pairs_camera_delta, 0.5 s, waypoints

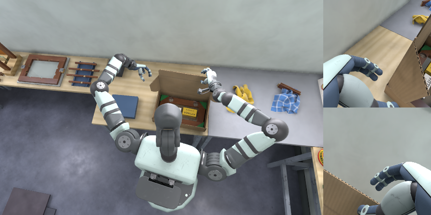R 232 -172 1127, -32 -9 94, 18 -98 -3, 37, tips 13 14 105, 20 64 105, 5 64 105, -9 34 56. L -98 -198 1314, 41 82 39, -60 57 -56, 50, tips 12 -8 104, 20 -70 105, 5 -70 105, -8 -33 56. Base. Camera 1397, -4 -38 -92

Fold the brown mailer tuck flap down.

R: position x=-13 y=-9 z=+41 rotation rx=+0.7 ry=+0.1 rz=-0.1 grip=+1 thumb thumb_x=+0 thumb_y=+0 thumb_z=+0 index index_x=+0 index_y=+0 index_z=+0 middle middle_x=+0 middle_y=+0 middle_z=+0 ring ring_x=+0 ring_y=+0 ring_z=+0 | L: position x=+0 y=-1 z=+1 rotation rx=+0.0 ry=+0.0 rz=+0.1 grip=+1 thumb thumb_x=+0 thumb_y=+0 thumb_z=+0 middle middle_x=+0 middle_y=+0 middle_z=+0 ring ring_x=+0 ring_y=+0 ring_z=+0 | base forward=+0 left=+0 turn_left=+0.0
